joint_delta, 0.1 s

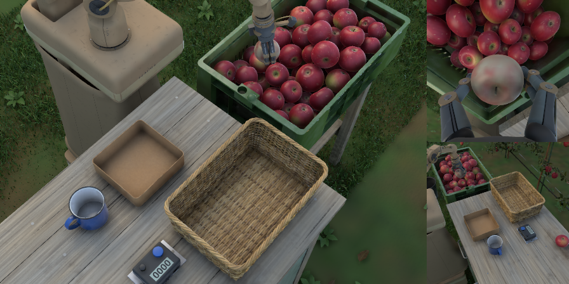R joints -39 59 55 -18 66 61, 412 287 230, 13 10 -99, 77 -64 3, 67, tips 0 -43 122, 10 38 123, -10 38 123. Torso joints 483. Camera 993 -623 1436, -35 40 -85, 75 66 1

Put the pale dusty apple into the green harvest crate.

R512527505525434507485t500512500i500490499m500490499
